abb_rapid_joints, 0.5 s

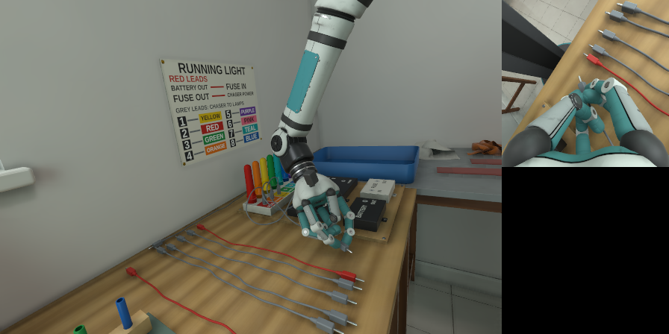R joints 4 51 101 21 67 6, 444 59 33, -56 36 -75, 70 -28 -66, 19, tips 0 29 99, 9 -1 142, 11 -8 118, 0 -11 116, -13 -2 145. Torso joints 659. Base. Camera 308 489 319, 59 -77 -24, -80 -58 -13
MoveAbsJ [3.6,50.6,101.2,20.9,67.1,6.2], vmax, fine, tool0;
g_MoveTo 19.3;
Set_thumb [0.0,28.7,98.5];
Set_index [8.9,-0.7,141.9];
Set_middle [11.0,-8.2,117.6];
Set_ring [0.0,-10.6,116.1];
Set_little [-13.5,-2.2,144.9];
Set_torso [659.3];
Set_base [0.0,0.0,0.0];

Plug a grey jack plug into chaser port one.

MoveAbsJ [7.3,37.6,104.3,28.2,64.2,-28.1], vmax, fine, tool0;
g_MoveTo 19.7;
Set_thumb [0.0,27.6,100.0];
Set_index [-0.2,-1.7,136.8];
Set_middle [6.2,-9.1,116.5];
Set_ring [8.8,-12.3,104.4];
Set_little [-0.5,0.3,136.9];
Set_base [0.0,-0.1,0.0];
